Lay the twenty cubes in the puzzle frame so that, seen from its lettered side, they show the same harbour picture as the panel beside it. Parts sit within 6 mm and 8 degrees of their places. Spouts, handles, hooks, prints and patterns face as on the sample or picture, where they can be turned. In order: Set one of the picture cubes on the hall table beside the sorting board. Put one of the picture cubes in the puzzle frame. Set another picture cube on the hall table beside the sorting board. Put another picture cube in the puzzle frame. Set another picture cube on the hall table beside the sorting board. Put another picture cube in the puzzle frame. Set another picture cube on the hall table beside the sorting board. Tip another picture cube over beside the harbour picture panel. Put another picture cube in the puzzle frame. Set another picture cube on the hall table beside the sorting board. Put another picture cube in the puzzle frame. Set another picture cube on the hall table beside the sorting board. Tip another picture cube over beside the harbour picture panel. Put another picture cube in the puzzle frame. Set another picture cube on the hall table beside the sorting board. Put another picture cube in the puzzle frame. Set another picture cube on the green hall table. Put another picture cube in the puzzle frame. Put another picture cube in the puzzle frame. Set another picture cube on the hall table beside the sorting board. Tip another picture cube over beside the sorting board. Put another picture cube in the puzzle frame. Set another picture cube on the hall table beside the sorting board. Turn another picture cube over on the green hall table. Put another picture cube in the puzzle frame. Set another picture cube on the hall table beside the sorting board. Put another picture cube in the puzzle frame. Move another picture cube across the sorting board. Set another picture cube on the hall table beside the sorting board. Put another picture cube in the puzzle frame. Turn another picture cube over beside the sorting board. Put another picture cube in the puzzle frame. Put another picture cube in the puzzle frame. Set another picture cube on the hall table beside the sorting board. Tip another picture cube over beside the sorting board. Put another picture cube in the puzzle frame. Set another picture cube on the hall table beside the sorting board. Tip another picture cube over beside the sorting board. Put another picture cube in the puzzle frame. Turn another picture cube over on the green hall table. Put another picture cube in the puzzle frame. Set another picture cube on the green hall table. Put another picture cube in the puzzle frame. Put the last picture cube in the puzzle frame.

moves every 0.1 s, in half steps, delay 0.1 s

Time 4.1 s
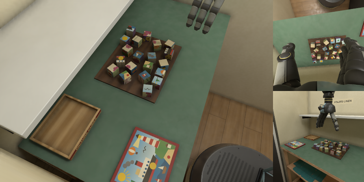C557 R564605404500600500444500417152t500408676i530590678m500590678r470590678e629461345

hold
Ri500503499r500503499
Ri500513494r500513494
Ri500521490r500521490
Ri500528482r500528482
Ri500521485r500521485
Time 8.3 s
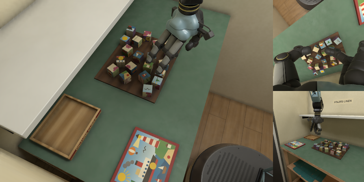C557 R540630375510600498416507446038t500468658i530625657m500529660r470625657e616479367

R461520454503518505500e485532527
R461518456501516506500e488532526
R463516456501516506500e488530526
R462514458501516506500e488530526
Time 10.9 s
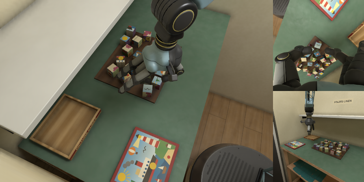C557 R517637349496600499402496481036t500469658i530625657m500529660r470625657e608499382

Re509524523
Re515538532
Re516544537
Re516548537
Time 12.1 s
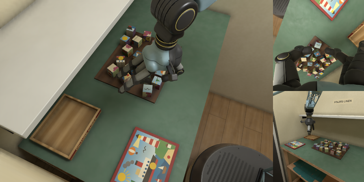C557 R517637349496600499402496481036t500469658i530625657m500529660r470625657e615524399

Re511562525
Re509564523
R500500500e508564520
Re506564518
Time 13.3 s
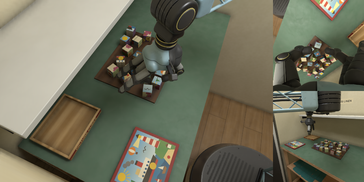C557 R517637349496600499402496481036t500469658i530625657m500529660r470625657e619563409

hold
hold
R504504517498510500500e512510503
R509510539494522499500e531520509
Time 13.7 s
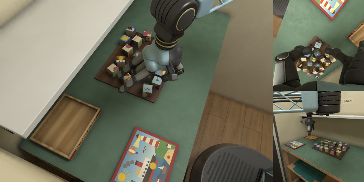C557 R517637349496600499402496481036t500469658i530625657m500529660r470625657e619564409

R516520573488542499500e558534514
R522528602484558500500e582536517
R529540622481572502500
R531536630478576505500e606550510
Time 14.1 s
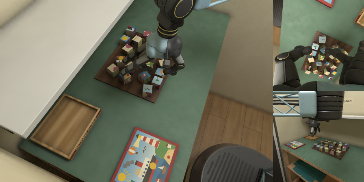C557 R520642365495600492401496513036t500469658i530625657m500529660r470625657e629570412

R532536635480578508500e610558505
R533540633481578510500e607566498
R533540633485578513500e607560492
R533540631486578515500e604558487
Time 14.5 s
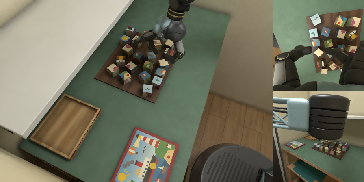C557 R526649391483597483423497563036t500469658i530625657m500529660r470625657e651581413

R531538630488578518500e596554483
R529538632491578521500e587556479
R523538631493578521500e573556478
R513538630497576522500e552552479
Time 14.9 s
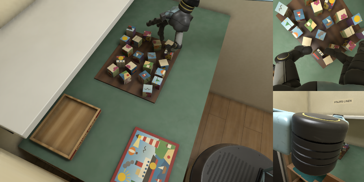C557 R531657418464593489467498595036t500469658i530625657m500529660r470625657e669592410

R491534627499570520500e518546486
R464530619502560517500e483538494
R428520596504538511500e437520506
R404512570505518505500e407504513
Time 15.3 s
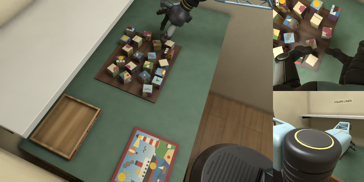C557 R530663440453588505509499600036t500469658i530625657m500529660r470625657e674602407

R412512541e411502510
R442520521504500501500
R473516508
R487506501
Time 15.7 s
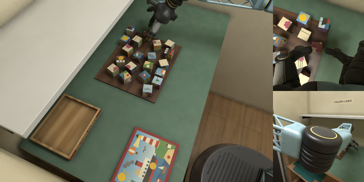C557 R514667452452587509517499599036t500469658i530625657m500529660r470625657e658603409

hold
hold
hold
hold
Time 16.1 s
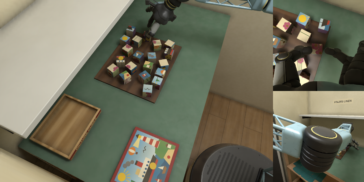C557 R513668452451587510517498599036t500469658i530625657m500529660r470625657e657603409

hold
R491486496500504502500
R478474491501510504500
R443472479502522509500e471500501
R413484469505536513500e447514498
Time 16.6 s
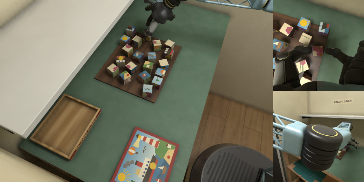C557 R510664451450586513521498598036t500469658i530625657m500529660r470625657e656602409

R396498463506542518500e432524494
R398502464508540518500e425512495
R417512468507534514500e432504494
R439522478506524510500e447490498
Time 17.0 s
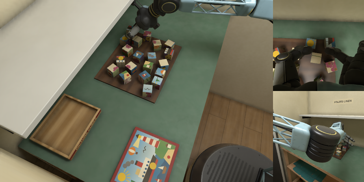C557 R491664444447579530547498588036t500469658i530625657m500529660r470625657e644605408

R466526488504514507500e467490501
R486514497
hold
R500498498
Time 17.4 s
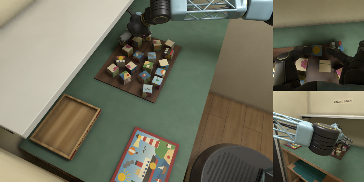C557 R485667442447577536555498584036t500469658i530625657m500529660r470625657e636603408

hold
hold
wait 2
R496510499
R495522497
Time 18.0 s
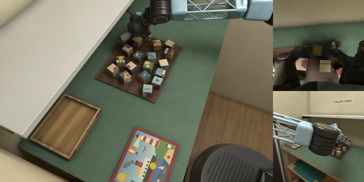C557 R485667442447577536554498584036t500469658i530625657m500529660r470625657e636603408

R495526497e492502498
R498522500t500501500m500499501e496492501
R502514500t500504500m500496501
Rm500495500
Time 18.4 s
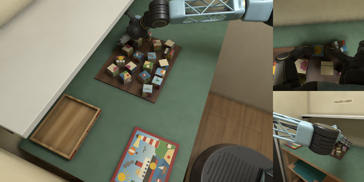C557 R484672442447577536554498584036t500469658i530625657m500529660r470625657e635604408

R500504498t500501499i500499501m500498499r500499501
Rt500500499i500494505m500498498r500494505
R500500500t500502499i500493506m500497499r500493506
Ri500493506r500493506
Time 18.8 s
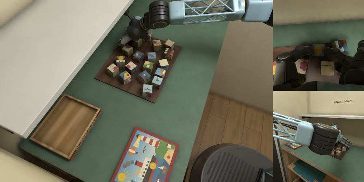C557 R484673442447577536554498584032t500471658i530622659m500526659r470622659e635604408

R500496500i500493506m500498500r500493506
Ri500493505r500493505
R500494500m500497499
R500492500i500498501r500498501
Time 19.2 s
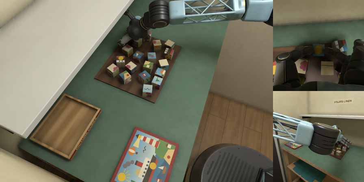C557 R484672442447577536554498584032t500471658i530614666m500526660r470614666e635603408

R500478500i500498501r500498501
R500460498
R504432484
R510418465e514460511
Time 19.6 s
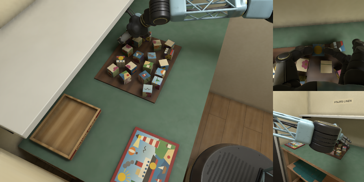C557 R484667442447576536554498584032t500471658i530611667m500526660r470611667e636601409

R520440424500496498500e525476508
R530476390500494498500e532498503
R535502368500494500500e533514499
R538506363498494500500e531522497
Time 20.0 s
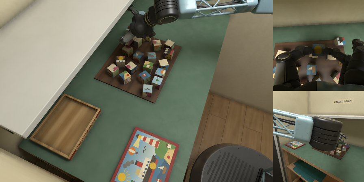C557 R489657425446576535552497585032t500471658i530611667m500526660r470611667e640596410

R538506363498492500500
R536506363498492500500
R536508365498494500500
R536508365499494498500
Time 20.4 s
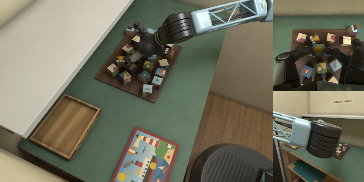C557 R496658398444576533549498587032t500471658i530611667m500526660r470611667e645600410

R538508363500492498500e490528491
R536508363500492498500e485530492
R534508370498494500500
R532506378498494500500e468502497
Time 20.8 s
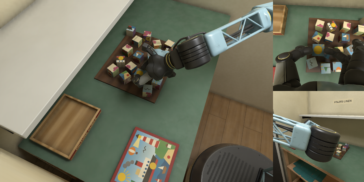C557 R504659371443576531545497589032t500471658i530611667m500526660r470611667e644605408

R531506384498494500500e462498497
R529504392500494500500e453490497
R523508411e457492498
R514510438499496498500e466496496
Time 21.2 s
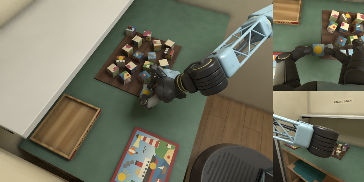C557 R510660349442576528541498591032t500471658i530611667m500526660r470611667e637606407

R508528467499498498500e478494499
R505550487e490500500
R500562498e494496501
R500560500e496502499
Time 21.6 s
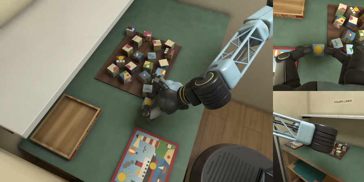C557 R512667343442577528541498591032t500471658i530611667m500526660r470611667e632605407

R500542500e500504500
R502524499
R500510500
R500504502
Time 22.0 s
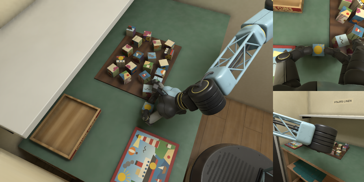C557 R512674343442577527540498591032t500471658i530611667m500526660r470611667e631606407

hold
hold
R500500500
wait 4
Rt500501500m500499500
R500502500t500500501m500499500
Rt500499500m500501500
R500500502
R500484502t500498500m500502500
R500464500500498500500t500498500m500502500e501484504
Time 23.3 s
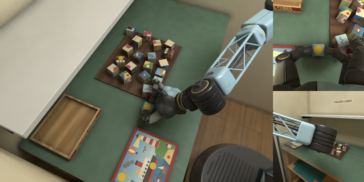C557 R512674343442577527540498591033t500470658i530611667m500527660r470611667e631606407

R500436500497492495500t500495500i500504497m500506500r500504497e514492503
R500422500494482488500t500499500i500509494m500501500r500509494e523490505
R500442502493466476500i500511492r500511492e516460512
R497474503493450468500i500509493r500509493e504418519
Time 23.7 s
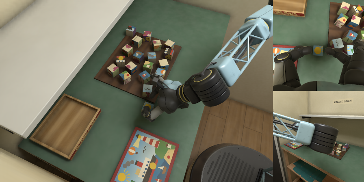C557 R512664343444579523535498594040t500467658i530614665m500531660r470614665e634604408

R495494503495440468500i500505495r500505495e494404517
R495496503496438472500i500503497r500503497
R500498502499436479500i500502498r500502498e496430509
R498498501501436488500i500502499r500502499
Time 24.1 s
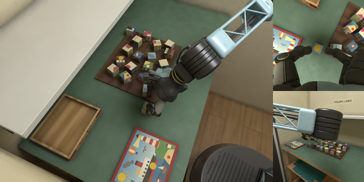C557 R512660343457590502498497600037t500468658i530623658m500529660r470623658e633587411

R500500502499436496500e515472506
R500500502497438503500e518470504
R501502502493442511500
R501502502491446514500
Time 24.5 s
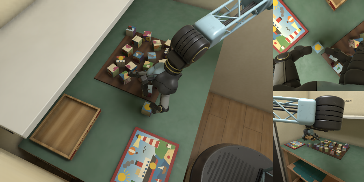C557 R511660342464592484455498589037t500468658i530625657m500529660r470625657e635579412

R501504502486450515500
R501502504481456518500e548566497
R501504504477460521500
R503506505472460522500
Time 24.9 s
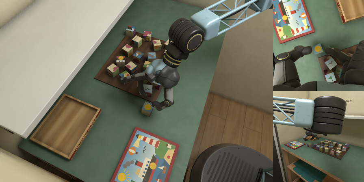C557 R511660342463586464427498569037t500468658i530625657m500529660r470625657e642584412

R499514504470460522500e530616476
R500524502469462519500e512604474
R500536502472470514500e496564483
R500544502484482509500e489520493
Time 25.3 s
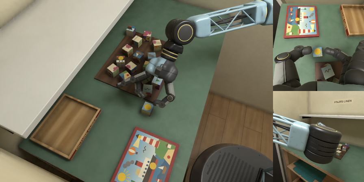C557 R512662342465570438412498547037t500468658i530625657m500529660r470625657e649605408

R498542500495494503500e490508498
R500524500
hold
hold
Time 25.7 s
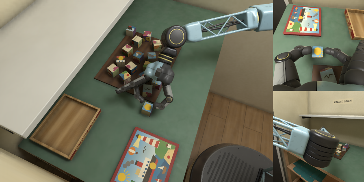C557 R512669342468564430408498540037t500468658i530625657m500529660r470625657e647608407

hold
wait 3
R500510500e496496501
R500518500500498500500e493490503
R500524500e489486504
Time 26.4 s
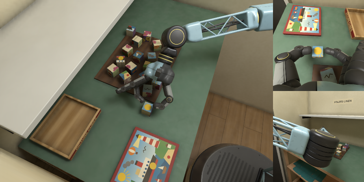C557 R512670342468564431408498540037t500468658i530625657m500529660r470625657e647608407

R500520500t500502500m500498500e493484504
R500516500t500505500m500495500
Rt500502499i500499501m500497499r500499501
R500502500t500502499i500496503m500498499r500496503
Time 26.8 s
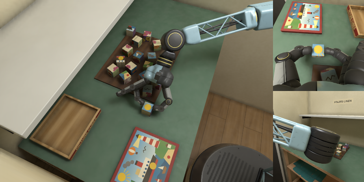C557 R512674342469564430408498539034t500470658i530625657m500527660r470625657e646605408

Ri500494505r500494505
Rm500498499
R500500500i500493506r500493506
R500498500i500493505r500493505
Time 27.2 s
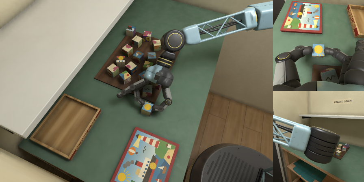C557 R512674342469564430408498539032t500471658i530619662m500527659r470619662e646606408

R500496500t500502500i500495504r500495504
R500494500i500499500r500499500
R500492500i500498501r500498501
R500478500i500498501m500497500r500498501
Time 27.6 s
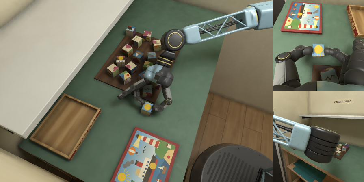C557 R512673342469564430408498539032t500471658i530614666m500526659r470614666e646605408

R496462499500502500500i500497502r500497502
R483438494500508500500e500468508
R461428489500518500500t500502499m500497499e488458509
R429446477500532500500e467452509
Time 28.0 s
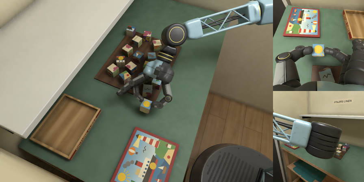C557 R509664342466564432410498543032t500471658i530611667m500526660r470611667e646601409

R402474471500544500500e443444507
R401496467500546502500e433440505
R414500474500540502500e436432504
R427498479500536502500e429424498
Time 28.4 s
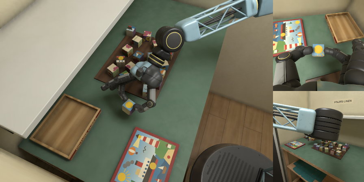C557 R491660337449565444425498566031t500471658i530611668m500526660r470611668e635590411

R433498480500532502500e419406494
R443500481500528502500e418400489
R452500485500524502500
R458496486500520502500e448462486
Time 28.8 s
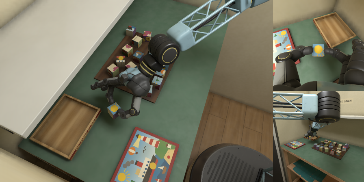C557 R478659333438565455440499580031t500471658i530611668m500526660r470611668e620573410

R460504487502518500500
R460504489502520500500
R455498490502522500500e491592494
R442500483500528500500e487628487
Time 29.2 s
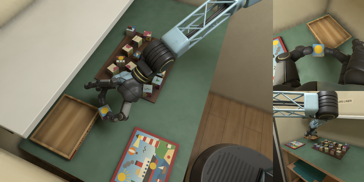C557 R470660330433565464451498587031t500471658i530611668m500526660r470611668e612571407

R428500481500534500500
R421500478500538502500
R412500473500542502500
R398500470500548502500
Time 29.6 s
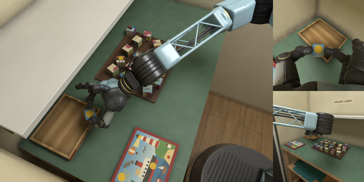C557 R456659327427565479471498596032t500471658i530611668m500526660r470611668e605593403

R389502466500550500500
R393502465502550500500
R401500469502548500500
R406500470501546502500
